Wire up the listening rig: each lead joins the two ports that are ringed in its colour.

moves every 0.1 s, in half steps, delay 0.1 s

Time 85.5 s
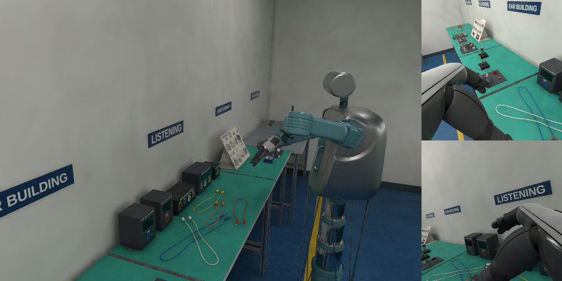C515 R590639709469541414410458512096t515488623i521606624m504606625e694615758 L555616601451583527548500588096t515512623i521394624m504394625e583561543

hold
Lm500502500
Li498500500m500519499
Li496500500m500544485
Li495500500m501554462
Lm502540457
Li498500500m502517470
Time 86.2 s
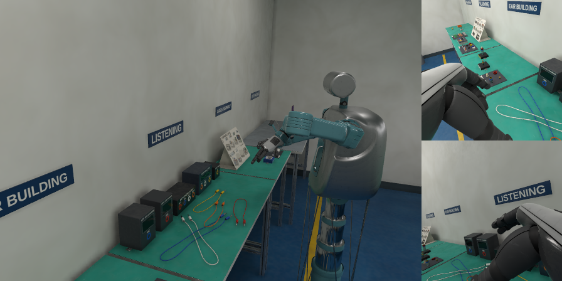C515 R590639709469541414410458512096t515488623i521606624m504606625e694615758 L555616601451583527548500588073t515512623i516395624m505452591e583561543

Lm501504488
Lm500501494
Lm500500495
hold
L503506504504500497500
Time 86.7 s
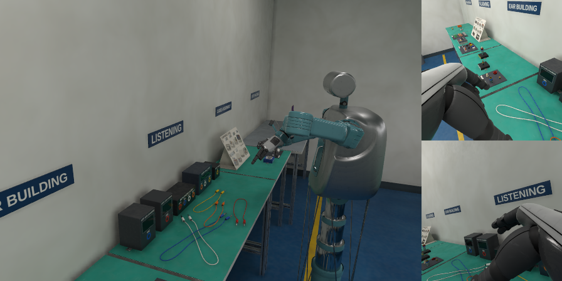C515 R590639709469541414410458512096t515488623i521606624m504606625e694615758 L555616601451583527548500588072t515512623i516394624m506456575e583561543

L510514510510500490500
L515524518519498484500
L523530524527496479500
L530534533533494472500
L538534542541492466500
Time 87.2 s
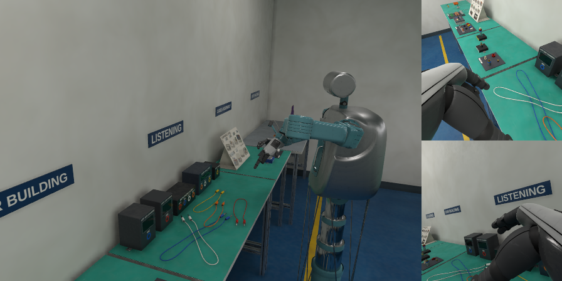C515 R590639709469541414410458512096t515488623i521606624m504606625e694615758 L561623607463583541543476587072t515512623i516394624m506456574e583566540

L547534548548490461500
L555528555555486455500
L558516563560480450500
L559500568565474443500
L558482571570468438500
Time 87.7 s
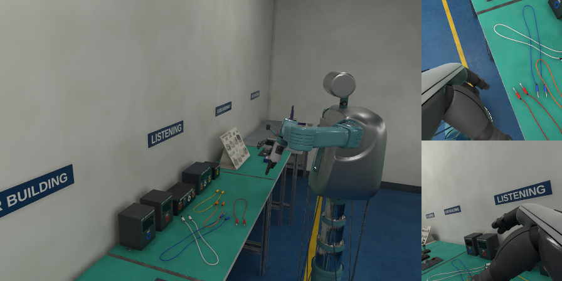C515 R590639709469541414410458512096t515488623i521606624m504606625e694615758 L574628621483568572516430570072t515512623i515394624m506456574e585573536

L551462570573462434500
L540444564575458429500
L523426557576452425500
L500410545577446419500
L477400529577440411500
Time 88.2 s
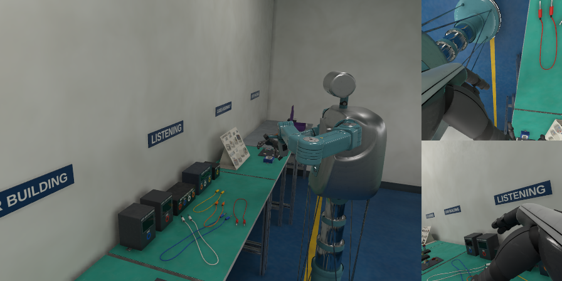C515 R590639709469541414410458512096t515488623i521606624m504606625e694615758 L583610640473516595441419497072t515512623i515394624m506456574e592585525

L451398509576436405500e542536462
L427402489575434399500e542534464
L407412468576434391500e541530468
L391426447576434382500e538526475
L379444427581436373500e536526477
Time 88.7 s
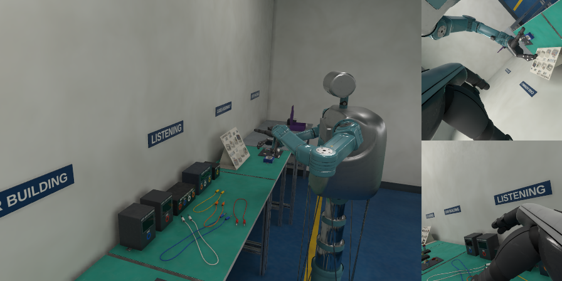C515 R590639709469541414410458512096t515488623i521606624m504606625e694615758 L561586634428507569433517428072t515512623i515394624m506456574e603592517

L376464411588440370500e533524482
L371490395592442367500
L384508389593446377500
L403528390590448390500
L419542391588448401500e523516490
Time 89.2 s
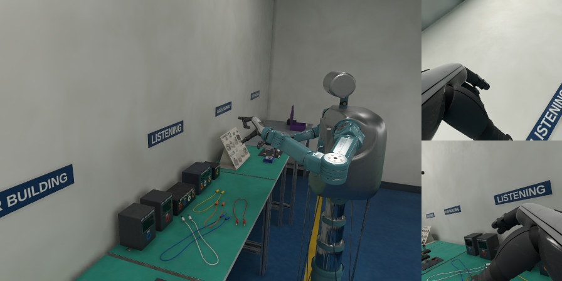C515 R590639709469541414410458512096t515488623i521606624m504606625e694615758 L532585608428545553534589469072t515512623i515394624m506456574e610596512

L434554392583448412500e521516492
L448562396577448421500e519512492
L464564405569450431500e517508493
L478562415560454440500e517506493
L489558427551458448500e511502496
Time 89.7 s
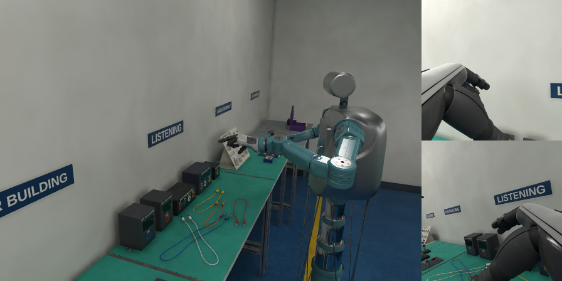C515 R590639709469541414410458512096t515488623i521606624m504606625e694615758 L521599584438553558579547540072t515512623i515394624m506456574e615598510

L497554438543462456500e509502496
L501546449532466466500e508504497
L503534461524474475500e506504499
L504522475517482483500
L503514485508490490500
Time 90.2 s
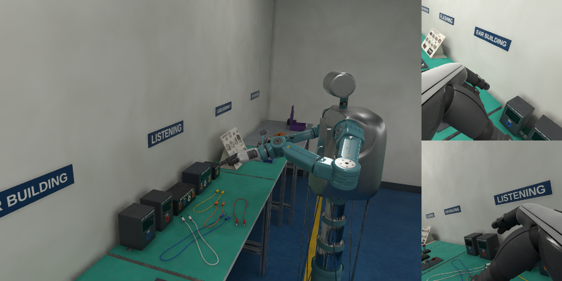C515 R590639709469541414410458512096t515488623i521606624m504606625e694615758 L521611570439554558570502572072t515512623i515394624m506456574e618599509

L501506496503496495500
hold
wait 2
Rm500499500
Ri498500500m500485500
Ri496500500m500453485
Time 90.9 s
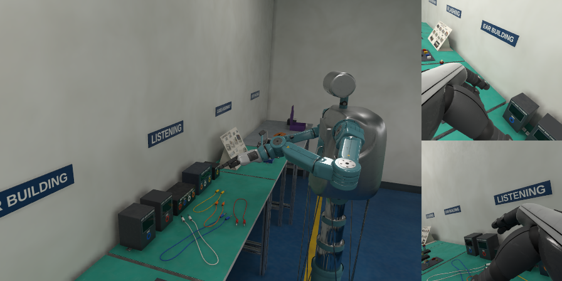C515 R590639709469541414410458512096t515488623i521606624m504605625e694615758 L521612569439554557568500573072t515512623i515394624m506456574e618599509

Ri495500500m501446465
Rm502460454
Ri498500500m502483465
hold
hold
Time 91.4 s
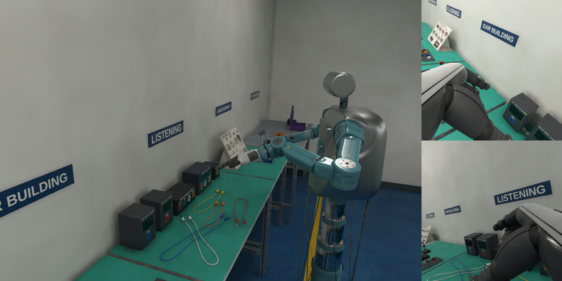C515 R590639709469541414410458512071t515488623i516605624m506544577e694615758 L521612569439554557568500573072t515512623i515394624m506456574e618599509

hold
R498498500
R491494506500504500500
R476484515498512500500
R460474524496520499500
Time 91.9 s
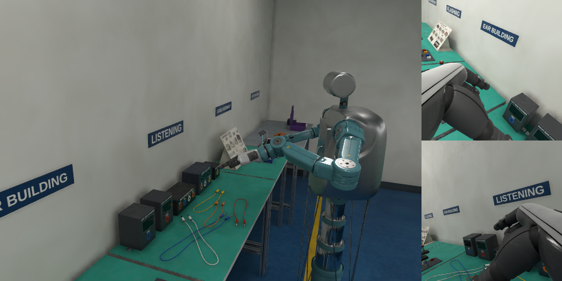C515 R588638710467541415410458514071t515488623i516605624m506543575e694615758 L521612569439554557568500573072t515512623i515394624m506456574e618599509

R445464532494528499500
R435454544491536498500
R431448555491542494500
R432446563488546492500
R438446570488550490500e472476515
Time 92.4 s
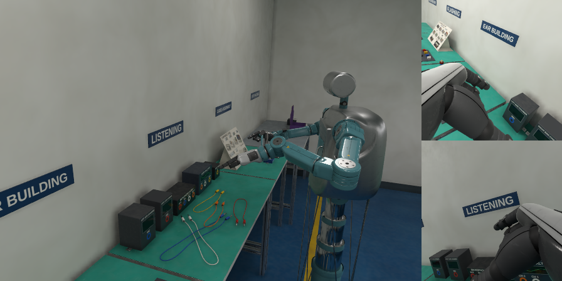C515 R570625723442536427419464546071t515488623i516606624m506543574e687611761 L521612569439554557568500573072t515512623i515394624m506456574e618599509

R448450572487552486500e474478513
R460456572486552480500e476478513
R472464570486550478500e478478512
R486472568486548478500e480474512
R499478561488544478500
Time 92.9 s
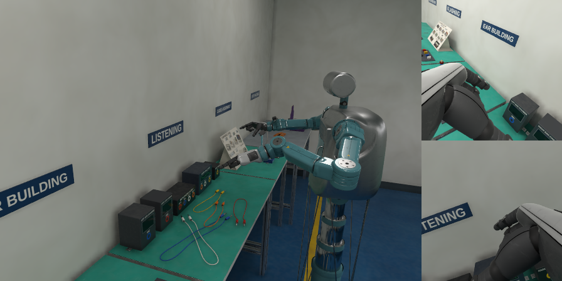C515 R560615740422540451441481578071t515488623i516606624m506543574e682606764 L521612569439554557568500573072t515512623i515394624m506456574e618599509

R507482552490538477500
R514488542492534479500
R518494533492528481500e491482506
R519496525495522483500e493480505
R513496518496516489500
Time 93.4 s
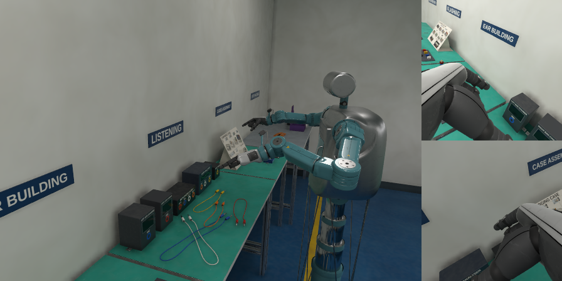C515 R562612753419551472466498594071t515488623i516606624m506543574e678601766 L521612569439554557568500573072t515512623i515394624m506456574e618599509

R508498509499508494500
R503500504
hold
hold
R500502500 L500502500
R500508500e498516498 L500508500e500518502
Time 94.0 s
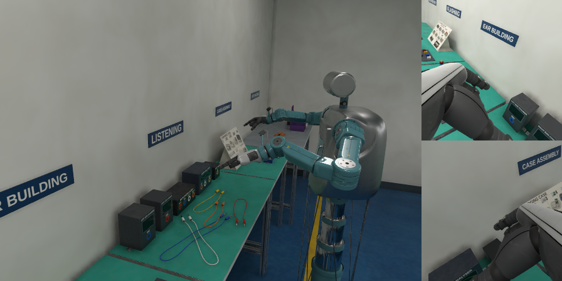C515 R564612755420554476471500596071t515488623i516606624m506543574e678599766 L521612569439554557568500573072t515512623i515394624m506456574e618599509

R500518500e497538496 L500520500e501540506
R500532500500500498500e495556495 L500532500e499558508
R498544500e495568493 L498542500e499568508
R498554498e496578491 L498552500e500576510
R500558500e498580488 L500556500e502580512
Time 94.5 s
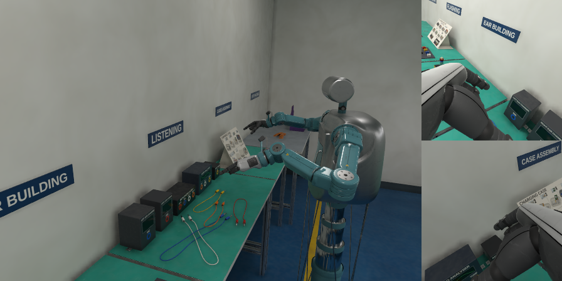C515 R564622755420555476471500596071t515488623i516606624m506543574e677614764 L521622569439555557568500573072t515512623i515394624m506456574e618614511

R500552500e498574490 L500552500e502574510
R500544500e497568492 L500546500e499568508
R500544500e494568491 L500546500e498568511
R500548500e494570491 L500548500e498570511
R500546500e494568491 L500546500e498568511
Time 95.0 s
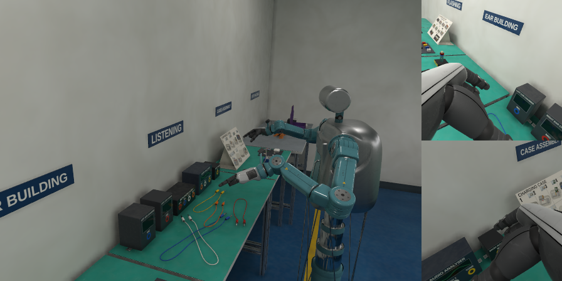C515 R564635755420555476471500596071t515488623i516606624m506543574e676632762 L521635569439555557568500573072t515512623i515394624m506456574e618632513

R500544500e494566491 L500542500e496566511
R500544500e492566491 L500542500e496566513
R500546500e492570489 L500546500e497570515
R500546500e490572488 L500546500e497572515
R500546500e489578484 L500546500e497576519
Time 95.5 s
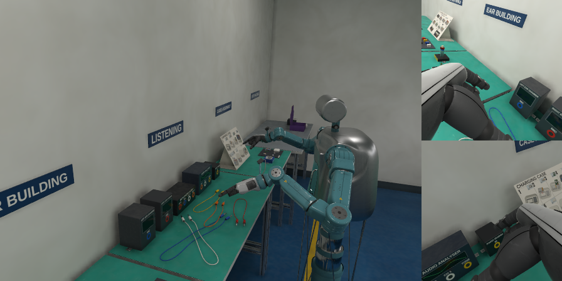C515 R564647755420555476471500596071t515488623i516606624m506543574e674650760 L521647569439555557568500573072t515512623i515394624m506456574e618651516

R500544500e487576484 L500544500e496576521
R500540500e485576482 L500540500e494578523
R500534500e481574483 L500534500e490574524
R500522500e480564481 L500522500e491564526
R502510500e482546481 Le493546526
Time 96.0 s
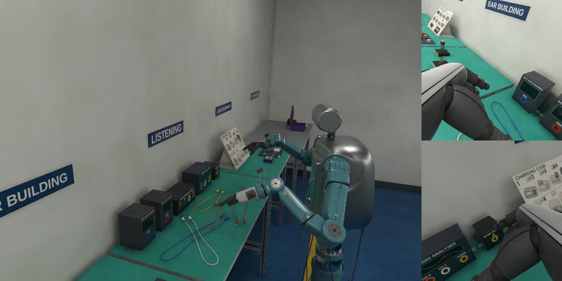C515 R564656755420555475471500596071t515488623i516606624m506543574e670670755 L521656569439554558568500573072t515512623i515394624m506456574e616670522

Re489524486
hold
hold
Rt500501500i500499500 L497522505498512498500t500498500i500501500
Rt500507502i500493502 L494542509498526498500t500493502i500507502
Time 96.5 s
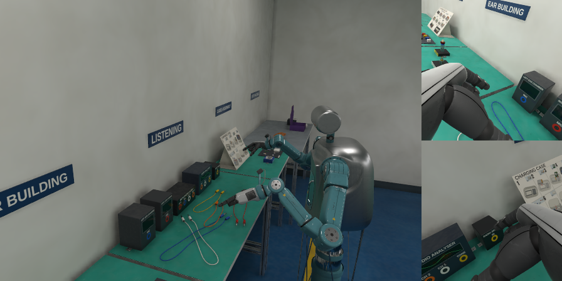C515 R564656755420555476471500596071t515488623i516605624m506543574e669673753 L521657570441555559571500571071t515512623i515395624m506456574e617672524

Rt500512501i500488501 L489564516495544497500t500488501i500512501
Rt500514500i500485497 L486580521495556497500t500487500i500515497
Rt500511497i500488494 L484590523495562497500t500489496i500512494
Rt500509492i500489487 L482592524495564497500t500491491i500511486
Rt500511484i500489485 L481592520494562499500t500488484i500511486e461470497
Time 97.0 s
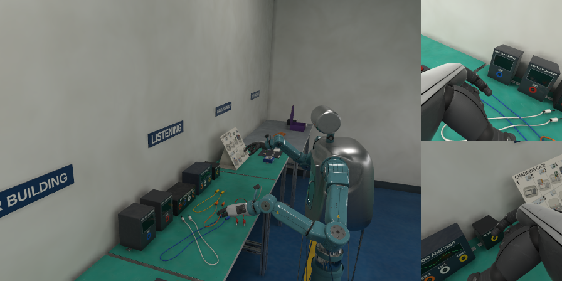C515 R564656755420555476471500596042t516506621i516584618m506543574e669673753 L519678576477559577596499529042t515493621i516416618m506456574e619665517

Rt501510485i501490489 L481588518494558499500t501490486i501510490e449508530
Rt500511490i501490495 L482588522494560501500t501489491i501510496
Rt501511496i501490499 L483588528494562501500t501489497i501509499
Rt501510499i501490500 L485572527494552503500t501490499i502510500
Rt501509500i500495501 L489552520494538503500t501491500i501505500
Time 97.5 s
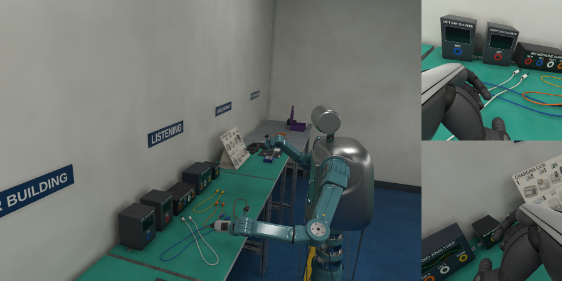C515 R564656755420555476471500596016t517524606i517567607m506543574e669673753 L515700582517563576598500478016t517476607i517433608m506456574e602670531

Ri501496500 L496530509496522501500i500504500
Rt500505500i500498500 Lt500496500
Rt500499499i501494498m500500499 Lt500502498i501506498m500500499
Rt500497500i500499500m500501500 Lt499503499i500501499m500500501
Rt500501500 L500500500t500499500i500501500m500500501
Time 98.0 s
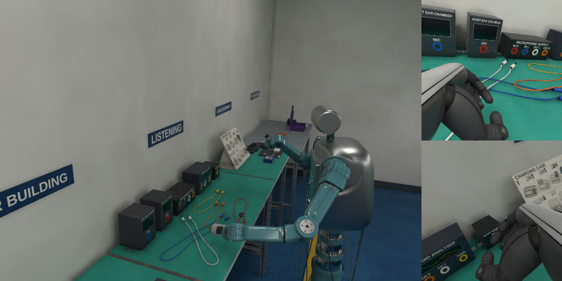C515 R564656755420555476471500596008t517529606i518561607m506543574e669673753 L515704583524564573595500469009t517472606i518439607m506457574e597670536

Rt501507497i501495497m500500499 Lt501493498i501506498m500500499 B501498500
Rt501502500i500501500m499500500 Lt501497500i500499500m500499500 B502492498
Lm500499500 B505484496
Rt500498501m500500501 Lm500500501 B508474494
R499502504498500500500 B510465492
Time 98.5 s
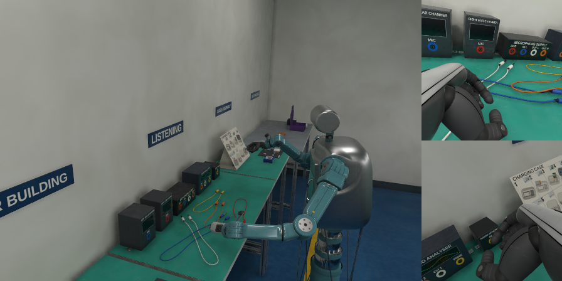C515 R565656760420555476471499596006t518531606i518562607m506544574e670673757 L514704589525564573595500468007t518468606i518438607m506456574e596670539

B512457489
B515450488
B516444487
B517440486
B518437485
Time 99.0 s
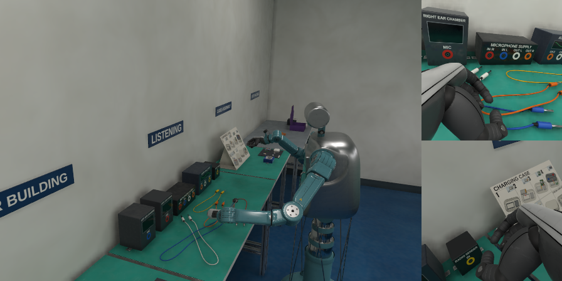C515 R570656797419555480476500597007t518531606i518563608m506544574e675673789 L511704628528564571593500463007t518469606i518437607m506456575e590670576

B519436484
B519435484
B518436484
B518438485
B517441486
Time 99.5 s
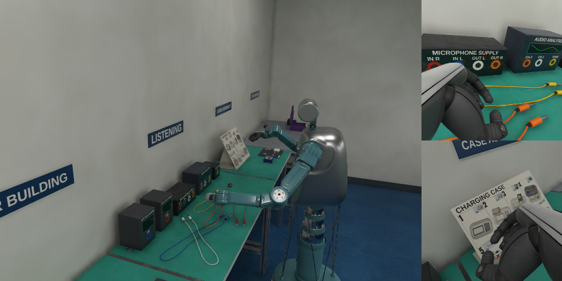C515 R579656839418555485482500598007t518531606i518563608m506544574e683673825 L510704674532564569591500458007t518469606i518437607m506456575e586670617

B515446487
B514453489
B512460490
B510468492
B507476494
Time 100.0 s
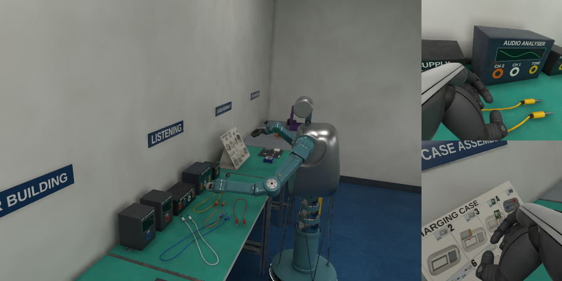C515 R586656867417555488486500599007t518531606i518563608m506544574e689673847 L510704705535564568589500454007t518469606i518437607m506456575e584670643

B504485497
hold
hold
R499498496
hold
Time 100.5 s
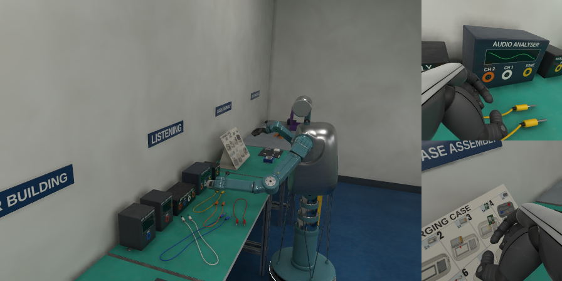C515 R587656873417555489487500599007t518531606i518563608m506544574e691673854 L511704711536564568589500454007t518469606i518437607m506456575e584670651

hold
hold
hold
L507510514495502504500
L517522530488504507500
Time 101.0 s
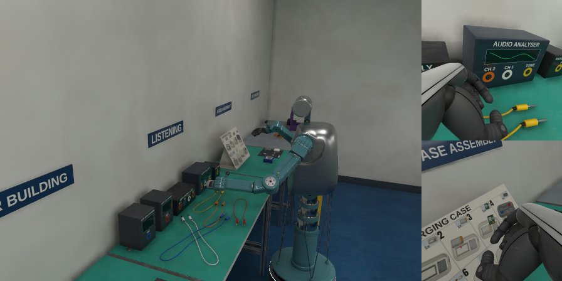C515 R587656873417555489487500599007t518531606i518563608m506544574e691673854 L511704712535565567588500453007t518469606i518437607m506456575e584671651

L524532544483504511500
L526536550481504511500
L528538554479504512500
L529538551479506512500
L526536548483504511500
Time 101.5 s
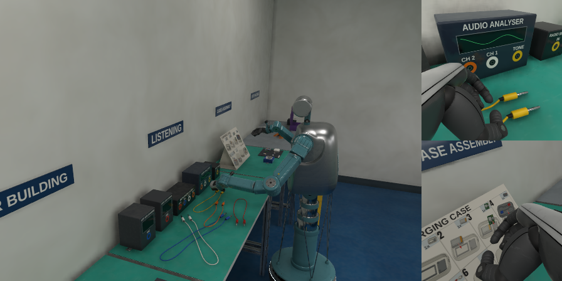C515 R587656873417555489487500599007t518531606i518563608m506544574e691673854 L517713723531578554587500450007t518469606i518437607m506456575e586673652

L521536541486504509500
L516534528
L510530516
L505522507498500501500
L501516504t499497500i500502500
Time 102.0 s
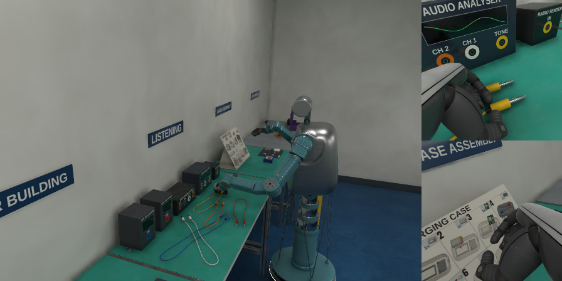C515 R587656873417555489487500599007t518531606i518563608m506544574e691673854 L521723731528584547585500448007t518469606i518437607m506456575e588677655

L500510500t499495500i500504500
Lt500496500i500504501
Lt501500500i500499500
Lt500498498i500503498m500500499
Lt500493496i501507496m500500497
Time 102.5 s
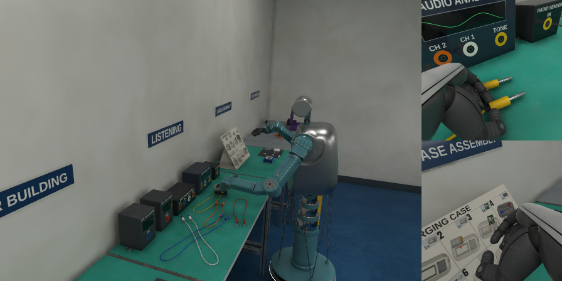C515 R587656873417555489487500599007t518531606i518563608m506544574e691673854 L521724731528584546585500448003t518466606i518439607m506456574e588677656

L500500500t501491496i502509496
Lt500495498i501505498m500500497
Lt500497499i500504499m500500497
Li500504499m500500497
Lm500500497
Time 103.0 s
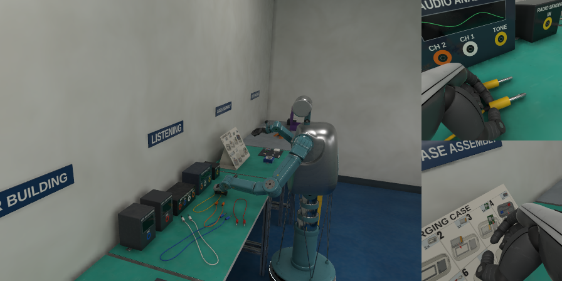C515 R587656873417555489487500599007t518531606i518563608m506544574e691673854 L521724731528584546585500448002t518465606i518441607m506456570e588677656

Lt501495498i501505498m500500497
hold
L500496500m500500497
L500490500
L501478502500494500500
L502466506500486500500t500495498m500499498
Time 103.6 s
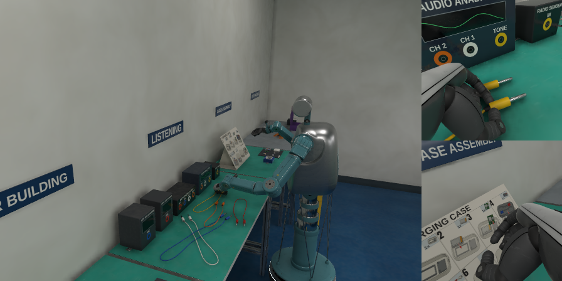C515 R587656873417555489487500599007t518531606i518563608m506544574e691673854 L521722731528584546586500448001t518465606i518441607m506456565e588676655

L507464512500472500500
L509470520500456500500
L512476528500444500500t501494498i501505498
L512478532500438500500t501493497i501507497
L509482531498436501500t501492496i501508496
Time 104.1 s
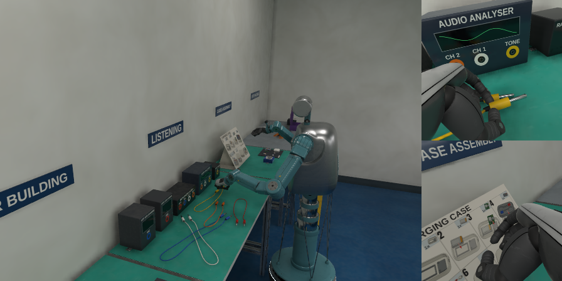C515 R587656873417555489487500599007t518531606i518563608m506544574e691673854 L523714736511584553598500481002t517465606i519441607m506455563e594682655

L509486531498436501500t501491495i501509495
L509492531500434500500t502490495i502510495
L510494533500434500500t502489494i502511494
L510496535497436499500
L510496535497436499500e509514601
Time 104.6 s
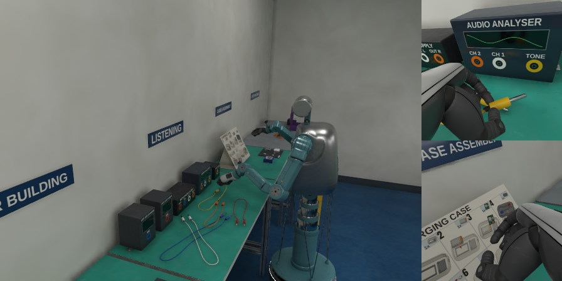C515 R587656873417555489487500599007t518531606i518563608m506544574e691673854 L524711744480584550593500538001t518465606i518442607m506455563e603693678

L511498536497436499500e482494585
L510498535497436499500e473484584
L508500533497436499500e484480597
L507502536497438499500e491474605
L496504536498450501500e479466588
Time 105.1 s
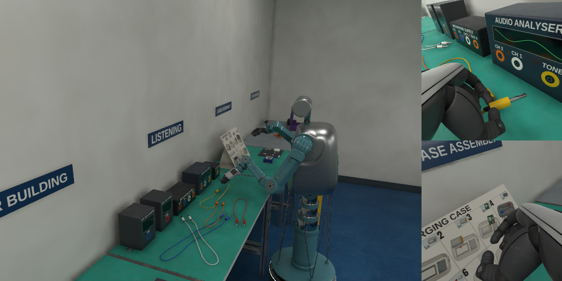C515 R587656873417555489487500599007t518531606i518563608m506544574e691673854 L526711752457585530557499582001t518465606i518442607m506455563e599690702

L480508533498466501500t501490495i502509495e465460562
L468512524500482500500t501494497i501506497e460462538
L466512519t501495498i501505498e464468519
L476510509t501494497i501506497e475478507
L488506502t501492496i502507496e487490500
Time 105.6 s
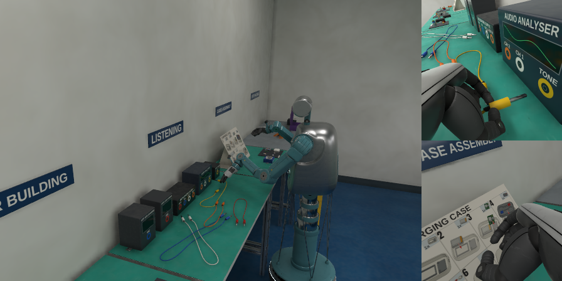C515 R587656873417555489487500599007t518531606i518563608m506544574e691673854 L520713758451585519538500593002t518465606i518442607m506455563e592682712

Lt501495498i501505498
hold
hold
L493500505500496500500
L486500507501494502500e488484513
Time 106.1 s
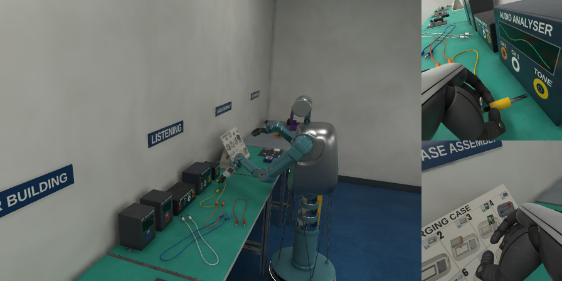C515 R587656873417555489487500599007t518531606i518563608m506544574e691673854 L518714758452585520538500593002t518465606i519441608m506455563e590680712

L481500511501494504500e482480515
L478502510501494504500e482478515
L480500509e484478514
L482498509e484480510
L486500507e488484507
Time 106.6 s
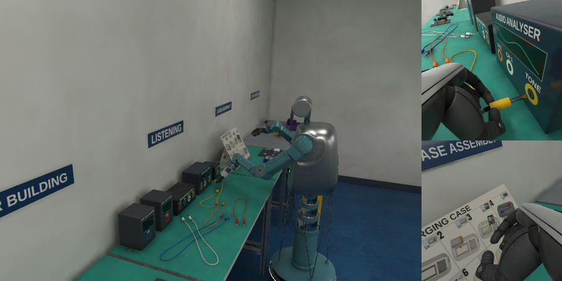C515 R587656873417555489487500599007t518531606i518563608m506544574e691673854 L514714760449584518534500594002t518465606i519441608m506455563e587676715

L489500504e489486504
L494500502
hold
hold
L499500503t501494497i501506496
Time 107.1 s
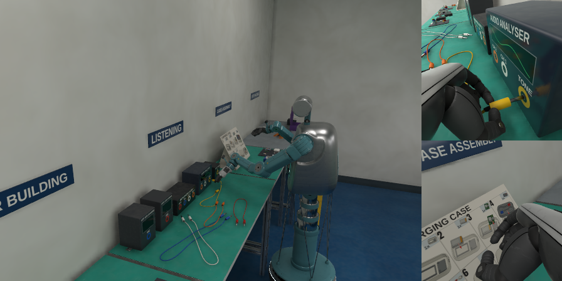C515 R587656873417555489487500599007t518531606i518563608m506544574e691673854 L511714761449584518534500594002t518465606i519441608m506455563e585673716

Lt501491496i502509495
L496498501i502509495e489492498
L494500502t501490495e487488498
L489500504i501510494e489484504
L486500507e491482510
